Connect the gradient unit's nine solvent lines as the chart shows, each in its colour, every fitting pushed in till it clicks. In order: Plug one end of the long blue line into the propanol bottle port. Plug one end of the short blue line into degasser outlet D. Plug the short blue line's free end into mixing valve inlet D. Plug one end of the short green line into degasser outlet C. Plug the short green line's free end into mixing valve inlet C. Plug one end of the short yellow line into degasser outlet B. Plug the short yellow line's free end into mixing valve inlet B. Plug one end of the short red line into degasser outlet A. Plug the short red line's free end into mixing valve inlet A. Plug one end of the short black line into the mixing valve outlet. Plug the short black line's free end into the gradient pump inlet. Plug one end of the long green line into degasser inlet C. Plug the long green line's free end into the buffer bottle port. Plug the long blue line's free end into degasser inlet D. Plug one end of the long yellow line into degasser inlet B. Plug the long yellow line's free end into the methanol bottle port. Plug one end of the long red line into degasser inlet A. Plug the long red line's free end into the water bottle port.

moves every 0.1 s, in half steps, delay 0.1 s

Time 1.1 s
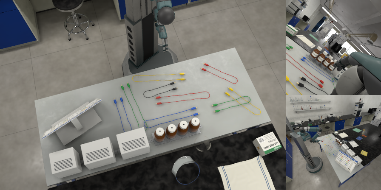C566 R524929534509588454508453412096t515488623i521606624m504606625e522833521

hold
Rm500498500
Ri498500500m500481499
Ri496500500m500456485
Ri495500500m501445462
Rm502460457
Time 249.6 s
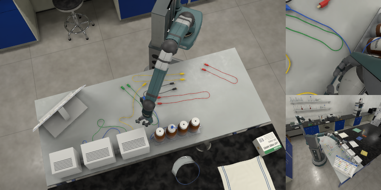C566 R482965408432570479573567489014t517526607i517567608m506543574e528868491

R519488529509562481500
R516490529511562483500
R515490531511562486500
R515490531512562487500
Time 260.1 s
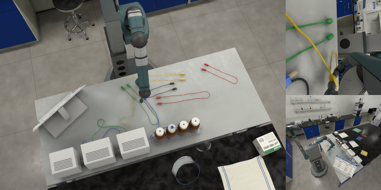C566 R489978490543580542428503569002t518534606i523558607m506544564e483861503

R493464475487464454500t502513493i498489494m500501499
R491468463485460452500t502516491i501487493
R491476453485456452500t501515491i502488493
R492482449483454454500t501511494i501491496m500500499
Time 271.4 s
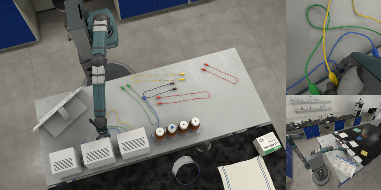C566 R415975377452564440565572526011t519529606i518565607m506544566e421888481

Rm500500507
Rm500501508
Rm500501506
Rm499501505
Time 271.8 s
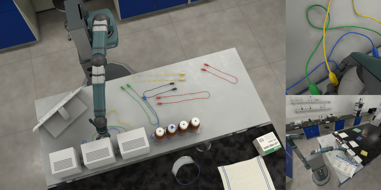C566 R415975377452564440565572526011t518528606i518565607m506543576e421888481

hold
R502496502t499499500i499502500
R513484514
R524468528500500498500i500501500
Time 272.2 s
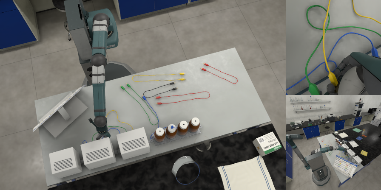C566 R415974377452564440565572525012t517528606i517566607m506544578e422887481

R527464536498516492500m500500498
R526470538495536485500m500500497
R526480540494550479500
R527484546494556477500m501499498
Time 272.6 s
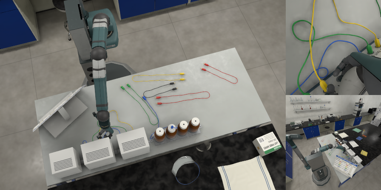C566 R420968385448566446573567512013t517527606i518567607m506544576e424873484

R526490550493558475500
R524494552493560473500m500500499
R522500553494560471500
R520504553494558471500
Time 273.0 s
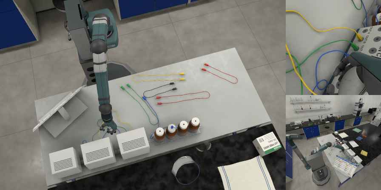C566 R426966397443576469582550471013t517527606i518567607m506544574e426859490

R516508552494556471500
R513508548495554472500
R510510543495548474500
R509508535496540478500
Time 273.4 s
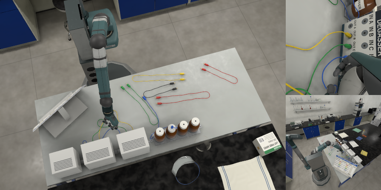C566 R428968407449585485574534442013t517527606i518567607m506544574e426854493

R506506521497524486500
hold
hold
hold
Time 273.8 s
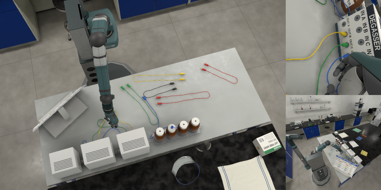C566 R430969411455589490567526431013t517527606i518567607m506544574e426851495

hold
hold
B506500506
B517500516
R502500502 B529501529
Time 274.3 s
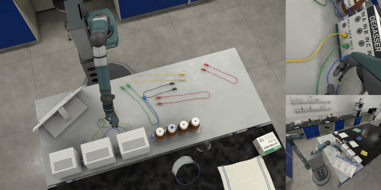C566 R432969411455589490568526432013t517527606i518567607m506544574e427851495

R505500503 B541502541
R502500502 B550502550
R502498502 B558503556
B564504563
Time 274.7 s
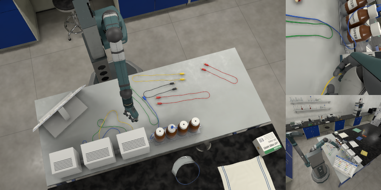C566 R468969421457589484576527441013t517527606i518567607m506544574e449851503

B567504566
B568504566
R500500500 B567504565
B563504562
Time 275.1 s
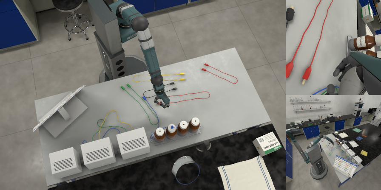C566 R520969445460589476586527456013t517527606i518567607m506544574e485851521

B557503555
B549502546
B539502537
R498500499 B527501527
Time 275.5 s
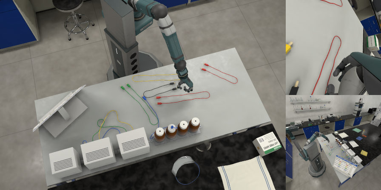C566 R561969474465589470592527471013t517527606i518567607m506544574e518851546

B515501514
R495500496 B507501502
B507501495
B514500489
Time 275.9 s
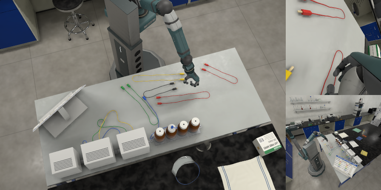C566 R566969478466589469593527473013t517527606i518567607m506544574e522851550

B523500483
B531500477
B538499471
B545499464
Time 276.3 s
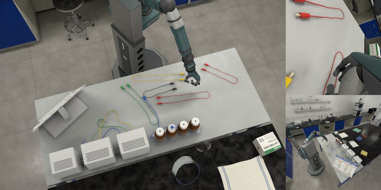C566 R568969481464589471591527469013t517527606i518567607m506544574e526851554

R500500500 B551498460
B557498457
R498500500 B562497453
B567497451
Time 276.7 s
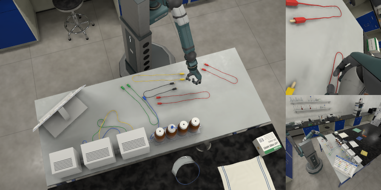C566 R571969485461589475587527459013t517527606i518567607m506544574e537851561

B570497448
B573496447
B574496445
B574496446
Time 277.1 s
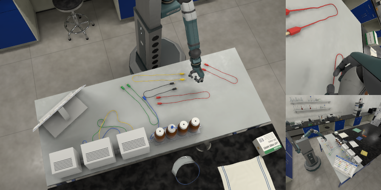C566 R576969490457589482579527444013t517527606i518567607m506544574e557851572

B574496447
B573496447
B571496449
B568496451
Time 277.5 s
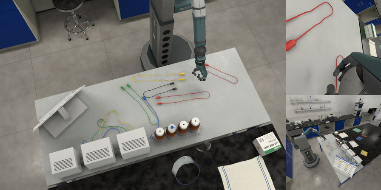C566 R581969494455589489569527433013t517527606i518567607m506544574e576851578

B565497455
B560497459
B555498462
B549498466
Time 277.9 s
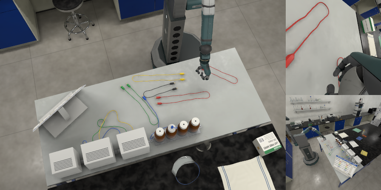C566 R586969497454589494561527425013t517527606i518567607m506544574e589851581

B542498471
R500500500 B534499475
B527499482
R502500499 B519499487
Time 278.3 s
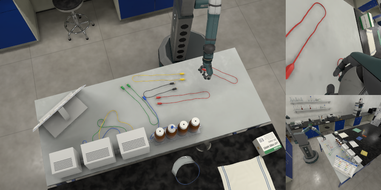C566 R591969498454589498554527421013t517527606i518567607m506544574e600851582

B511499492
hold
hold
hold
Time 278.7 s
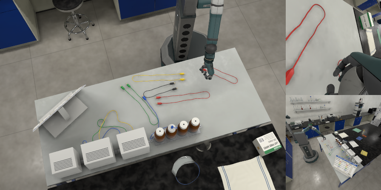C566 R592969499454589499553527420013t517527606i518567607m506544574e605851582

hold
hold
R507496517496516491500 B500500500
R512492534493534481500
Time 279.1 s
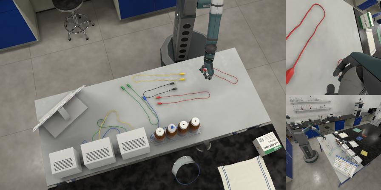C566 R592969500456590500550525417013t517527606i518567607m506544574e604850583

R517490547490544474500
R519492553488548470500
R520494555489552468500
R520496556488552466500
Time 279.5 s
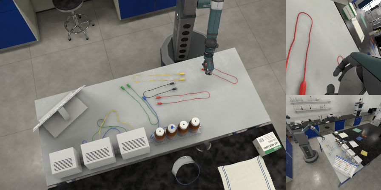C566 R597968510476597504523510403013t517527606i518567607m506544574e605843588

R519500557488552466500
R519506557488550466500
R519514557488550464500
R518520555488548464500
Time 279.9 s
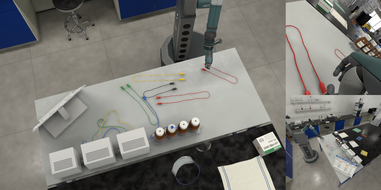C566 R601969521499600501492500400013t517527606i518567607m506544574e605839592

R514528546490544465500
R509536533492538469500
R506544519493530477500
R501544508494520485500
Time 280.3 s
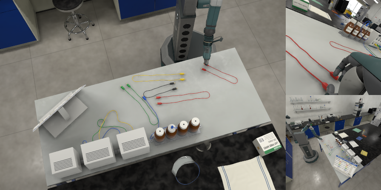C566 R605976529522597489460499409013t517527606i518567607m506544574e605842589

R499530503497510493500
hold
hold
hold
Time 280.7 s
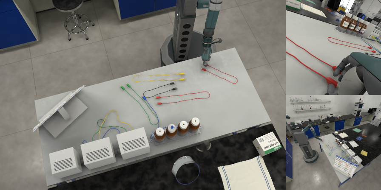C566 R605980529525596487456499410013t517527606i518567607m506544574e604845586

hold
hold
R502500499
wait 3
R498506494502500499500
R496514489
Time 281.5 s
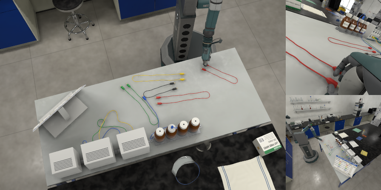C566 R605980529525596487456500410013t517527606i518567607m506544574e604846586

R494524491
R497530499
R500528500500500500500
R500520500t500505500i500495500
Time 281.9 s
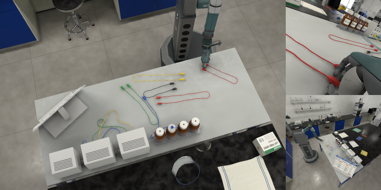C566 R605986528525596488455500410013t517527606i518567607m506544574e604850583

R500510500
Ri500495500
Ri500501500
Ri500501500
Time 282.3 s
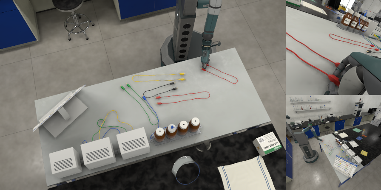C566 R604986528524596487456500410006t517532606i518563608m506543572e604851582

Rt500502501
Rt500503501
hold
Rt500503500
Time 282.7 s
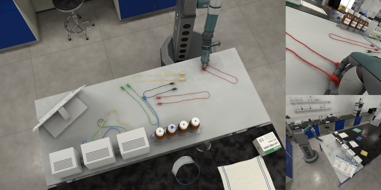C566 R604986528524596488456500410005t518534606i518564608m506544572e603851582

Rt500499500
Rt500499499i500497499m500500501
Rt500500499i500496499m500500498
R503508501503498501500t500501499m500500497
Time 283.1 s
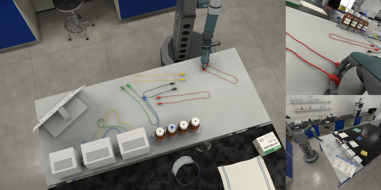C566 R604986528524596488456500410004t518534606i518563607m506543571e603851582

R503506501506486510500t500502499m500500497
R504504500508472520500m500500497
R504502500510462526500i500498500m500500497
R504502500509460529500t500502500m500500497
